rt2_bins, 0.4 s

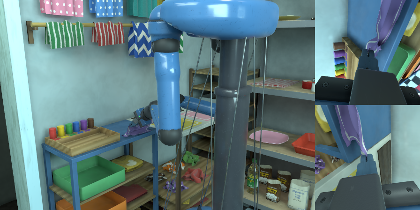R 451 -109 807, 79 0 -61, 61 0 79, 2. L 453 76 811, 82 0 -57, -57 0 -82, 2. Base. Camera -748 1151 1323, 66 -71 -24, -73 -68 -1

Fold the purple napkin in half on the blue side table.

0 131 129 158 127 140 127 254 130 136 156 127 148 127 247 128 128 128
